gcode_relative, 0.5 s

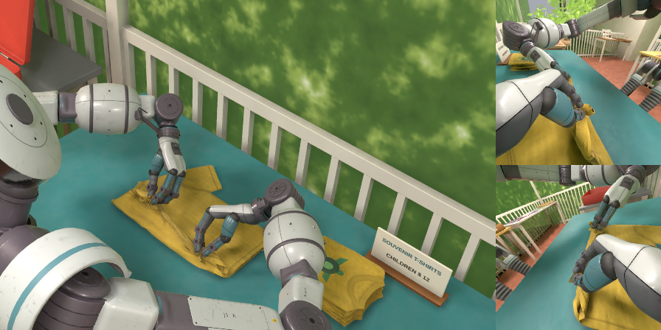R 576 -60 59, -74 -1 -68, 0 100 -2, 0, tips 23 50 152, 30 70 154, 6 68 153. L 604 157 85, -62 -1 -79, 11 99 -9, 0, tips 23 -49 152, 29 -71 155, 6 -66 152. Base. Camera -318 -859 1414, 60 45 -66, 65 -76 6

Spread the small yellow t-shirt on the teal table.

T1 G91 G1 X9.7 Y0.4 Z-13.7 A-1.4 B8.0 C-1.2 S0.0
T2 G91 G1 X18.8 Y0.0 Z-24.2 A-4.0 B5.9 C-4.2 S0.0
